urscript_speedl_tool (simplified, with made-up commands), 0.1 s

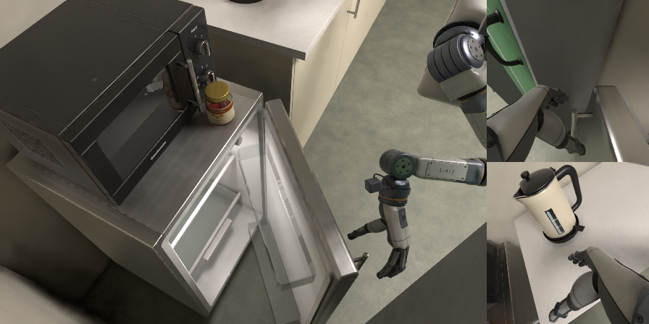R 155 570 1040, -60 62 -50, -30 41 86, 96, tips 15 -12 123, 21 106 124, 4 106 125, -13 107 122, -28 104 102. L 233 813 281, -51 83 -24, -52 -7 85, 89, tips 15 6 125, 21 -97 126, 5 -99 125, -12 -100 123, -29 -94 107. Camera 1608, -6 83 56, 100 7 0

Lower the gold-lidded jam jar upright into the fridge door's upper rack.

right: speedl(in_tool([0.000, 0.000, 0.000, 0.00, 0.00, 0.00]), a=5)
right: rq_move(0)
right: set_thumb([0.000, 0.000, 0.000])
right: set_index([0.000, 0.000, 0.000])
right: set_middle([0.000, 0.000, 0.000])
right: set_ring([0.000, 0.000, 0.000])
right: set_little([0.000, 0.000, 0.000])
left: speedl(in_tool([0.097, 0.073, -0.150, -0.93, -0.66, 0.03]), a=5)
left: rq_move(3)
left: set_thumb([0.000, 0.000, 0.000])
left: set_index([-0.002, -0.013, 0.000])
left: set_middle([0.000, 0.000, 0.000])
left: set_ring([0.000, 0.000, 0.000])
left: set_little([0.005, -0.011, -0.002])
